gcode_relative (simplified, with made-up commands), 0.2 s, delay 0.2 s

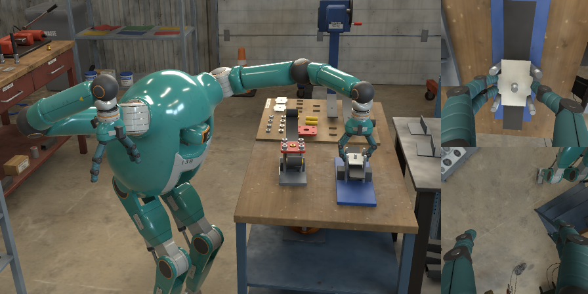R 269 -459 232, 0 0 -100, 0 100 0, 126, tips 0 -75 146, 12 74 147, -12 74 147. L 658 251 97, -5 2 -100, 86 51 -3, 53, tips 0 36 145, 12 -35 147, -12 -35 147. Base. Camera 1372 -1275 886, -60 69 -41, 77 64 -4

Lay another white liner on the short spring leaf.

T2 G91 G1 X0.0 Y0.0 Z-4.6 A0.0 B0.0 C0.0 S38.2
